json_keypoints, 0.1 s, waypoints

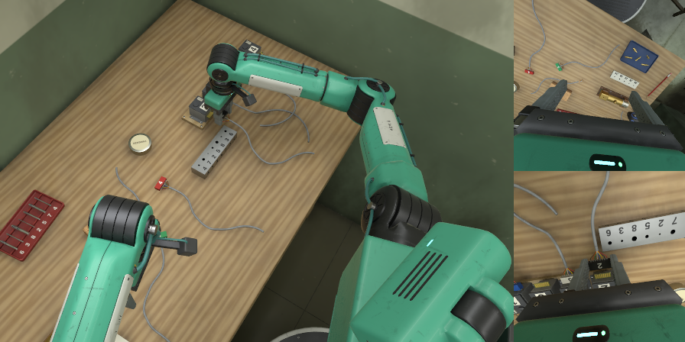R 520 -600 60, 0 1 -100, 27 96 1, 37. L 499 -48 315, 0 0 -100, 0 100 0, 110. Base. Camera 276 192 1184, 8 -50 -86, -96 -26 6
{"right": {"points": [520.3, -600.9, 179.6, 512.2, -627.2, 59.3, 527.5, -571.9, 59.9]}, "left": {"points": [499.0, -48.1, 434.8, 499.0, 17.2, 315.0, 499.0, -112.8, 314.6]}, "base": [0.0, 0.0, 0.000]}

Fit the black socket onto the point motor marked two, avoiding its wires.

{"right": {"points": [529.1, -603.8, 168.2, 523.1, -626.8, 48.1, 535.2, -580.6, 48.2]}, "left": {"points": [499.0, -48.1, 434.6, 499.0, 17.1, 314.7, 499.0, -112.9, 314.5]}, "base": [0.4, -0.3, 0.001]}
